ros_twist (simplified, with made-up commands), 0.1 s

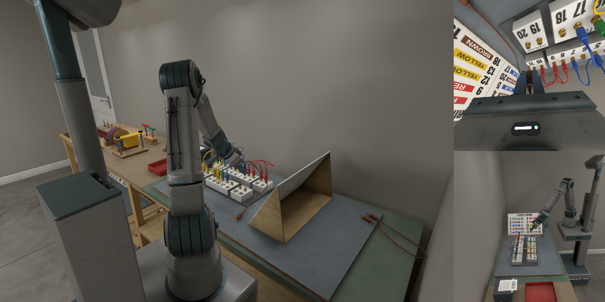R 519 216 154, 55 -22 -81, 36 93 -1, 12. Base. Camera -219 -409 629, 67 65 -36, 69 -72 -4

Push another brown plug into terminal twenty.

twist: {linear: {x: 0.002, y: 0.003, z: -0.096}, angular: {x: -0.03, y: -0.03, z: 0.01}}
gripper: {position: 0.000}
cmd_vel: {linear: {x: 0.000, y: 0.000}, angular: {z: 0.00}}
